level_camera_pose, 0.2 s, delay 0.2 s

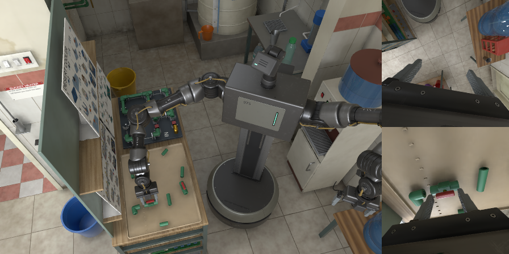R -266 1495 609, 5 98 -20, 97 0 25, 59. L 583 1151 430, 0 100 0, 92 0 -38, 110. Camera 1549, -3 81 59, 100 3 0
R433874402505598480597500525059 L646788357500600500592500462110

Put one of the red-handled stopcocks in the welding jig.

R433875402
